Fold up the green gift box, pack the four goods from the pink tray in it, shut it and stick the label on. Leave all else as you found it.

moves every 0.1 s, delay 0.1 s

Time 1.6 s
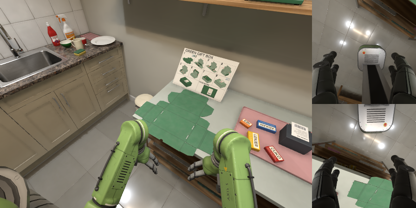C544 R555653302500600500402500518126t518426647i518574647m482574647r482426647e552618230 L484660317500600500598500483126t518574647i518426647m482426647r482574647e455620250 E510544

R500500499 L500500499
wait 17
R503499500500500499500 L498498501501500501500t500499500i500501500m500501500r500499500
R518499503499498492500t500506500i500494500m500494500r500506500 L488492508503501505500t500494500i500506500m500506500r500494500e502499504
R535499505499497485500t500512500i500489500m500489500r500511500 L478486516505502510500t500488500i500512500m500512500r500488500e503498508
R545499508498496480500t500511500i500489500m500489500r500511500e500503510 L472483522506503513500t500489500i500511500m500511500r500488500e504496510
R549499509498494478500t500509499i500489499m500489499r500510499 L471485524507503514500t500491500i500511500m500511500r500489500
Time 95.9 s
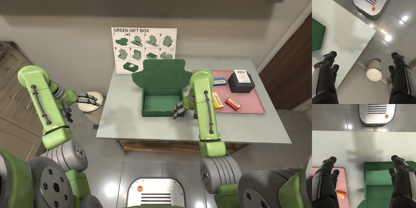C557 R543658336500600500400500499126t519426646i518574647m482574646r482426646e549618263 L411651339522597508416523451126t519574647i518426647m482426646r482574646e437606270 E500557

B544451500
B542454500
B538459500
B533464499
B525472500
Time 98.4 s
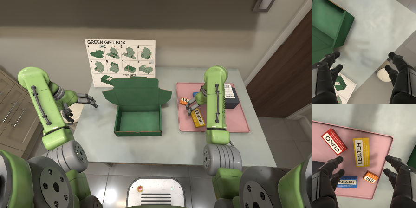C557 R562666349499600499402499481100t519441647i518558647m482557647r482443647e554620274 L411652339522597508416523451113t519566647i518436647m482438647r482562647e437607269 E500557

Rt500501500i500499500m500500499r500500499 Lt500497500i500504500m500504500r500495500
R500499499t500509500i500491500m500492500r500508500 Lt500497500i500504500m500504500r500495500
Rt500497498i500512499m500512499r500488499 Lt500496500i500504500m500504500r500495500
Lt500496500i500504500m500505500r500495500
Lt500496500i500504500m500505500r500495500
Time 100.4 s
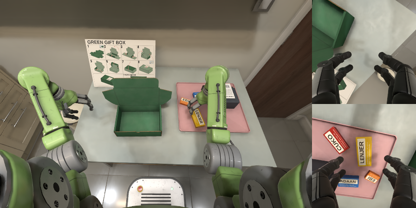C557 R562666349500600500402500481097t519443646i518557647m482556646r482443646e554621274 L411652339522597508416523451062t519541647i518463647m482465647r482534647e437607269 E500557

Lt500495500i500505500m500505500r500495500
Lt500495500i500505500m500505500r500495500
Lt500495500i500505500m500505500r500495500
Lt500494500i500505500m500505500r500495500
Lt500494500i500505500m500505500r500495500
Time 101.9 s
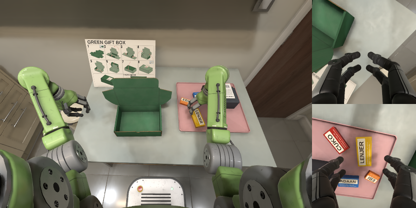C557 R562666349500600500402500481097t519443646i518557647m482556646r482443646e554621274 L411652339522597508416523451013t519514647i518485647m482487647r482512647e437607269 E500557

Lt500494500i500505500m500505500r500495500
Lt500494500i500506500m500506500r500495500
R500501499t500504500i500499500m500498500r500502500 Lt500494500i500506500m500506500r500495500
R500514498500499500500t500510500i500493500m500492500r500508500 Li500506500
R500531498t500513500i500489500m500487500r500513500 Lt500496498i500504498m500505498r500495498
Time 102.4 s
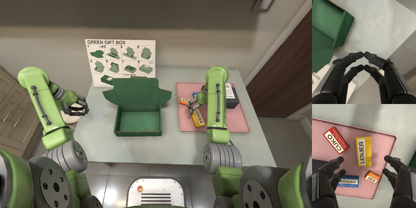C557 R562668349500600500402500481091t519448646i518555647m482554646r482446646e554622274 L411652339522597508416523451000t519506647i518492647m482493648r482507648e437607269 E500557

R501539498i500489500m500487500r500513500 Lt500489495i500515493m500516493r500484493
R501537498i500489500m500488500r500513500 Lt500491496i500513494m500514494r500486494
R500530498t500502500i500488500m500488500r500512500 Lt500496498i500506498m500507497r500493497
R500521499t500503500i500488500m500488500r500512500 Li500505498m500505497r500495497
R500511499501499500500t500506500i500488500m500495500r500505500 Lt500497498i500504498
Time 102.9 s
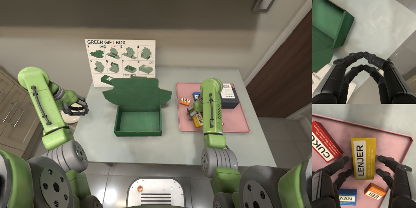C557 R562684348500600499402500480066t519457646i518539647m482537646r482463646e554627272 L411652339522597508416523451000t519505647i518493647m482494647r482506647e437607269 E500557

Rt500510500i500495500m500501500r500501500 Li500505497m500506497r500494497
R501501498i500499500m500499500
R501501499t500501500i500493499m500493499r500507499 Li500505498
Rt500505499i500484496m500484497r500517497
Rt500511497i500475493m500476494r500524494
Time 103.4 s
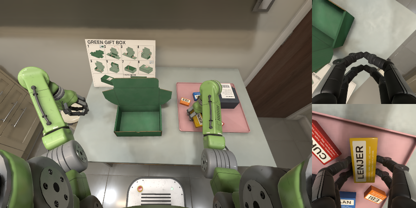C557 R562686348500600500402500480052t519465646i518533647m482533646r482466646e554629272 L411652339522597508416523451000t519505646i518492646m482494647r482506647e437607270 E500557

R501499499t500513497i500476493m500477494r500526493 Lm500505497r500495497
R501485499i500477494
R501467499 Lt500497499m500505498r500495498
R500456500 Lm500505498r500495498
R499454499 Li500505498
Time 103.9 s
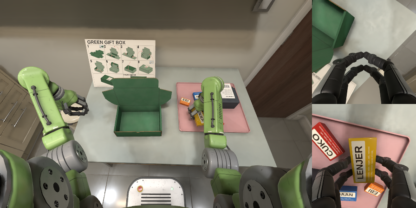C557 R562676348500600500402500480050t518466646i518532646m482532646r482466646e554625272 L411652339522597508416523451000t519505647i518492646m482494646r482506646e437607269 E500557

R494458498500501500500 Lt500497498
R486464497
R473476492499502500500
R463488486499503500500 Li500504498
R459496480499503501500 Lm500504498r500496498
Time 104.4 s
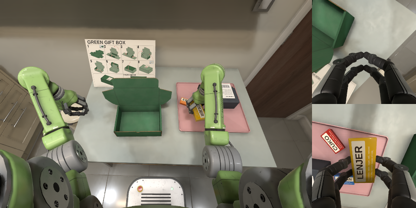C557 R552661345501600500401501483050t518466646i518532646m482532646r482466646e551618270 L411652339522597508416523451000t519505646i518493646m482494646r482506646e437607269 E500557

R460498477500503501500 Lt500498499
R457499481500503501500
R451500487500503501500
R446499495499503501500
R444500500499503500500
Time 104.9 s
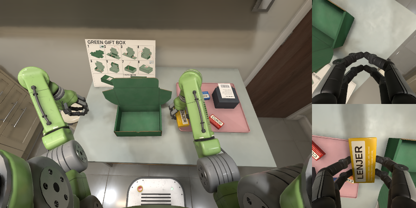C557 R528661338500600500401500488050t518466646i518532646m482532646r482466646e546616265 L411652339522597508416523451000t519505646i518493646m482493646r482506646e437607270 E500557

R444499503500503501500
R445500503500503501500
R446499502500503501500
R447499502500503501500
R447499502501503501500
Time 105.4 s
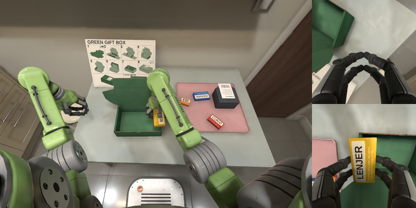C557 R499661339501600499400501494050t518466646i518532646m482532646r482466646e535612273 L411652339522597508416523451000t519505646i518493646m482493646r482506646e437607269 E500557

R447498503501503501500
R447498503
R448499503500502501500
R457507502500503502500
R468515501
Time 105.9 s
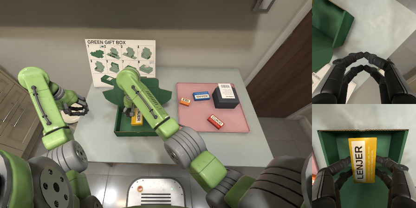C557 R473663341501600499400501499050t518466646i518532646m482532646r482466646e521607281 L411652339522597508416523451000t519505646i518493646m482493646r482506646e437607269 E500557

R482527500501501501500 Lr500497498
R494537500 Lm500503498
R501540499
R502537499
R501530500
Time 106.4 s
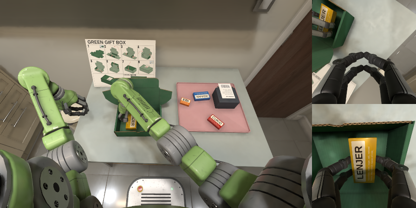C557 R468680341501600499400501500050t518466646i518532646m482532646r482466646e518613283 L411652339522597508416523451000t519505646i518493646m482493646r482506646e437607269 E500557

R501522500
R501510500
hold
hold
hold
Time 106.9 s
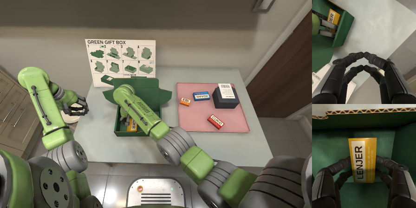C557 R468686341500600500400500500050t518466646i518532646m482532646r482466646e518615283 L411652339522597508416523451000t519505646i518493646m482493646r482506646e437607269 E500557

hold
hold
R502499500
Li500503499
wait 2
Rt500508499i500487498m500486498r500516497
Rt500501500i500498500m500498500r500503500
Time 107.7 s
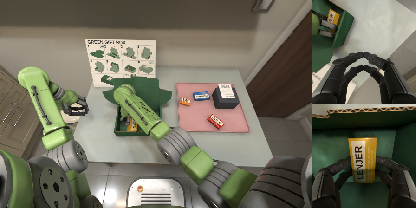C557 R468687341500600500400500500051t518466646i518532646m482532646r482466646e518615283 L411652339522597508416523451000t519505646i518492646m482493646r482506646e437607269 E500557

Rt500499500i500501500m500501500r500499500
Rt500498500i500501500m500501500r500499500
Rt500498500i500501500m500501500r500498500
Rt500498500i500502500m500502500r500498500
Rt500493500i500509500m500509500r500493500
Rt500488500i500514500m500514500r500488500
Rt500484500i500517500m500517500r500484500
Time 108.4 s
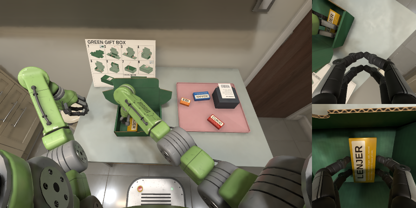C557 R468686342500600500400500500069t519456646i518542647m482542647r482458647e518615283 L411652339522597508416523451000t519505646i518492646m482493646r482506646e437607269 E500557

Rt500487500i500515500m500515500r500485500
Rt500492500
hold
hold
hold
hold
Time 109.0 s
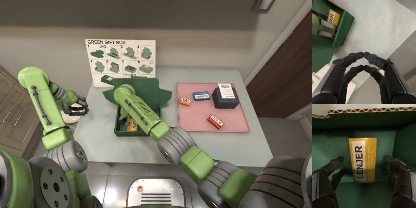C557 R468686342500600500400500500097t519443647i518556647m482556647r482443647e518615283 L411652339522597508416523451000t519505646i518492646m482493646r482506646e437607269 E500557

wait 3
R501495499
R501483499
R502469499
R505458499
R509453499
R513453499500498500500
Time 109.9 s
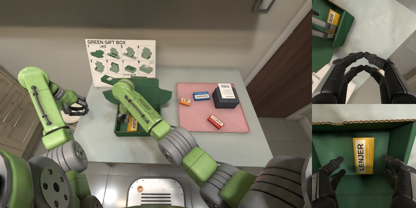C557 R469673341500600500400500500097t519443647i518556647m482556647r482443647e520610282 L411652339522597508416523451000t519505646i518492646m482493646r482506646e437607269 E500557

R521461498500495500500
R536478497499490500500
R549491496499485499500
R557498496499482499500
R558500496499481499500
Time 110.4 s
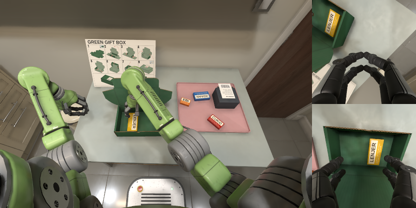C557 R486660340499600501401500483097t519443647i518557647m482557647r482443647e531610276 L411652339522597508416523451000t519505646i518492646m482493646r482506646e437607269 E500557

R558501495499481499500
R557501495500481499500
R558501496500480499500
R558501496500481499500
R557501496500481499500
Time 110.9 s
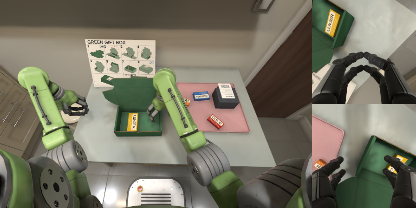C557 R515660339499600500413500450097t519443647i518557647m482557647r482443647e543615267 L411652339522597508416523451000t519505646i518492646m482493646r482506646e437607270 E500557

R555501498500481499500
R550500504499481499500
R546500512499481499500
R542500520500481499500
R538501527501481499500 Lm500504499
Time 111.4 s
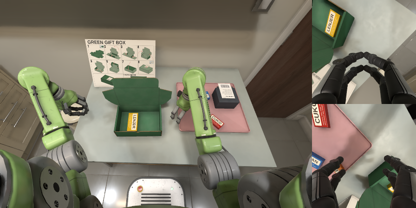C557 R541660342499600500435499424097t519443647i518557647m482557647r482443647e549617269 L411652339522597508416523451000t519505646i518492646m482493646r482506646e437607270 E500557

R533500533501481499500
R531500536501480499500
R529501537501480499500
R528502537501481499500
R528503538501481500500
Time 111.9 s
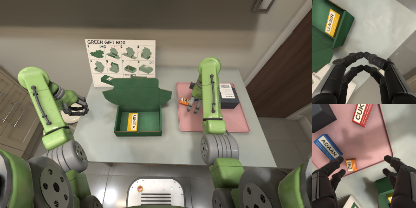C557 R557661359500600499465499406097t519443647i518557647m482557647r482443647e554616287 L411652339522597508416523451000t519505646i518492646m482494646r482506646e437607269 E500557

R528504537501480500500
R527505537502480499500
R527506537502481499500 Li500504499
R526506536502481500500
R522505530502483500500 Li500504498
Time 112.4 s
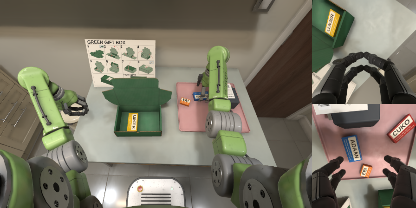C557 R572664379499600498500498400097t519443647i518557647m482557647r482443647e561610305 L411652339522597508416523451000t519505646i518492646m482494646r482506646e437607269 E500557

R513502516
R504500505502497499500
R500499499
hold
hold
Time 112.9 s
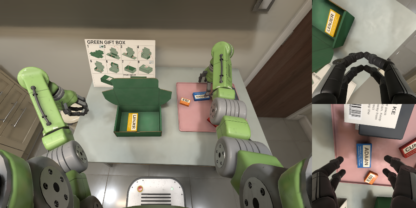C557 R576665385500600500512500401097t519443647i518557647m482557647r482443647e563607309 L411652339522597508416523451000t519506646i518493646m482494646r482506646e437607269 E500557

hold
R499500499
R499500499
hold
hold
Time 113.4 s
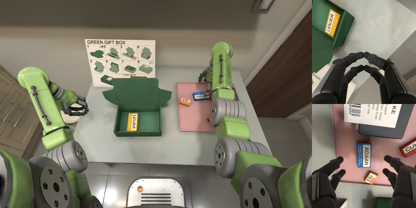C557 R576666385500600500512500401097t519443647i518557647m482557647r482443647e562607309 L411652339522597508416523451000t519506646i518493646m482494646r482506646e437607269 E500557

R498516499500501500500t500505500i500499500m500499500r500501500
R496532499t500511500i500494500m500493500r500507500
R496539499500501500500t500514500i500489500m500489500r500511500
R498534500t500509500i500489500m500489500r500511500
R499529499i500489500m500489500r500512500
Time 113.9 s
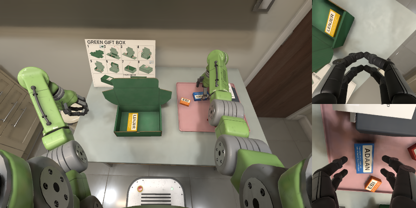C557 R575680385500600499510499401075t519456647i518547647m482547647r482452647e562610309 L411652339522597508416523451000t519506646i518493646m482494646r482506646e437607269 E500557

R500522498t500501500i500488500m500488500r500512500 Li500503499
R500512498t500503500i500488500m500488500r500512500
R500504498t500505500i500488500m500488500r500512500
Rt500509500i500495500m500495500r500505500
Rt500508500i500499500m500499500r500501500
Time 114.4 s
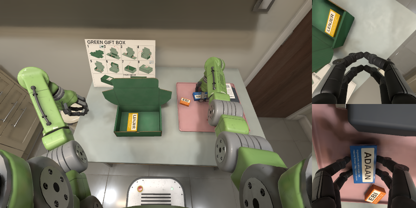C557 R575686385500600500510500401055t519462647i518534647m482534647r482465647e562611310 L411652339522597508416523451000t519505646i518492646m482494646r482506646e437607269 E500557

Rt500502499i500493498m500493498r500508498
Rt500506498i500484496m500484496r500517496
Rt500512497i500475493m500475493r500525493
Rt500513498r500526493
hold
Rt500513497i500478494
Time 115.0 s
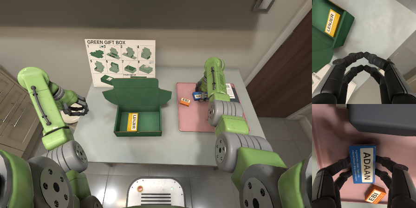C557 R575686385500600500510500401050t518465646i518532646m482532646r482466647e562611310 L411652339522597508416523451000t519505646i518492646m482494646r482506646e437607269 E500557

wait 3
R500498498
hold
hold
Lm500503499
hold
R500488499
R500471499
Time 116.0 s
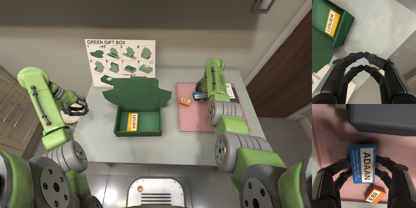C557 R575686385500600500510500401050t518465646i518532646m482532646r482466647e562611309 L411652339522597508416523451000t519505646i518492646m482493646r482506646e437607269 E500557

R500457499
R500452498
R498456495499502500500
R494465490499505500500
R489477483499510500500
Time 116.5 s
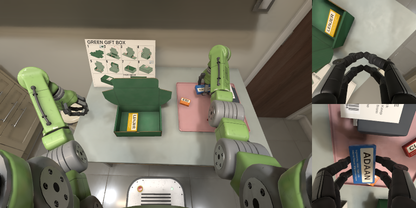C557 R574665384500600501508501400050t518465646i518532646m482532646r482466647e561608307 L411652339522597508416523451000t519505646i518492646m482493646r482506646e437607269 E500557

R483488475499515500500
R480495469499518501500
R478497466499519501500
R477498466499520501500
R478499467499520500500
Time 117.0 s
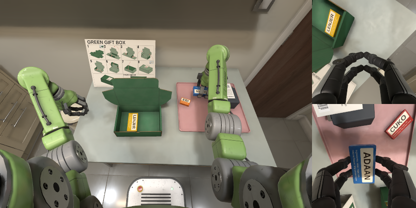C557 R564660371500600501480501402050t518465646i518532646m482532646r482466647e556614293 L411652339522597508416523451000t519505646i518492646m482493646r482506646e437607269 E500557

R478500467499520500500
R478500466499519501500
R478500466499519501500
R477500466499519501500
R476500467499519501500
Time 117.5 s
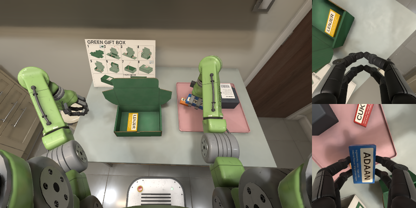C557 R553660354500600501448501415050t518465646i518532646m482532646r482466647e551617277 L411652339522597508416523451000t519505646i518492646m482493646r482506646e437607269 E500557

R474500467499520500500
R471500470498520500500
R467500475499520501500
R464500482499520501500
R461501488499519501500
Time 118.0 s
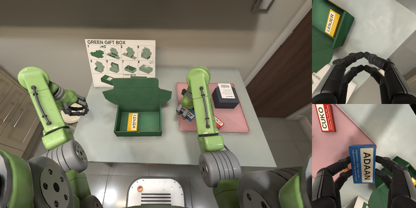C557 R538660340500600501421501438050t518465646i518532646m482532646r482466647e548615264 L411652339522597508416523451000t519505646i518492646m482493646r482506646e437607270 E500557

R457501494499518501500 Li500504499
R453500499500518501500
R450499501500519500500 Lm500503498
R449499502500519501500 Li500504498
R449500502500519501500
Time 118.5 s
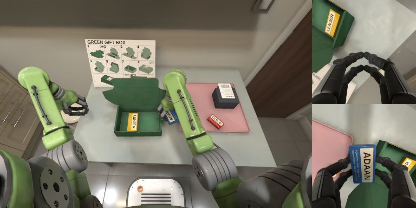C557 R514661338501600500405501468050t518465646i518532646m482532646r482466647e541611268 L411652339522597508416523451000t519506646i518493646m482493646r482506646e437607270 E500557

R449500502500519501500
R454503502500517501500
R462510501500514501500
R475522500501510501500
R489535500
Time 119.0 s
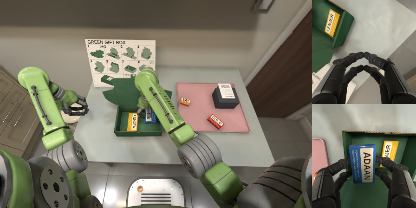C557 R491664340501600499400501497050t518465646i518532646m482532646r482466647e531609275 L411652339522597508416523451000t519506646i518493646m482493645r482506646e437607269 E500557

R498542500 Lr500496499
R502541499
R502534499 Lm500504499
R502526499
R502516499 Li500503499
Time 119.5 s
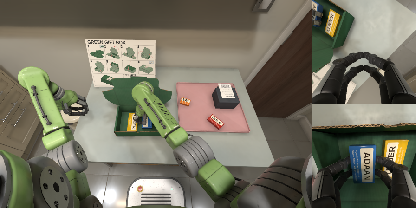C557 R489683340501600500400501500050t518465646i518532646m482532646r482466647e531616275 L411652339522597508416523451000t519506646i518493646m482493646r482506646e437607269 E500557

hold
hold
R501499499
hold
hold
hold
